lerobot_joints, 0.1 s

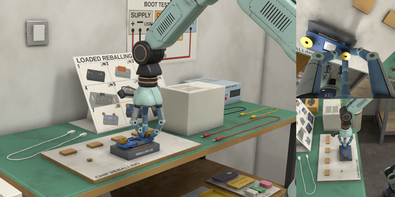R joints 12 37 91 2 45 101, 523 -114 67, 0 0 -100, -42 -91 0, 27, tips 0 -21 145, 21 11 146, -18 9 146. Torso joints 287. Camera -38 959 445, 45 -87 -22, -88 -47 2
{"j1.pos": 12.0, "j2.pos": 37.1, "j3.pos": 91.2, "j4.pos": 2.2, "j5.pos": 45.0, "j6.pos": 101.3, "grip.pos": 19, "thumb_x.pos": 0.0, "thumb_y.pos": -20.5, "thumb_z.pos": 145.5, "index_x.pos": 20.6, "index_y.pos": 10.5, "index_z.pos": 146.4, "middle_x.pos": -18.1, "middle_y.pos": 9.4, "middle_z.pos": 145.9, "t1.pos": 287.4}

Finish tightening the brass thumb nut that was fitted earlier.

{"j1.pos": 12.0, "j2.pos": 36.7, "j3.pos": 91.2, "j4.pos": 2.2, "j5.pos": 45.5, "j6.pos": 101.3, "grip.pos": 20, "thumb_x.pos": 0.0, "thumb_y.pos": -21.5, "thumb_z.pos": 145.5, "index_x.pos": 21.9, "index_y.pos": 10.6, "index_z.pos": 146.4, "middle_x.pos": -19.1, "middle_y.pos": 9.4, "middle_z.pos": 145.9, "t1.pos": 287.4}
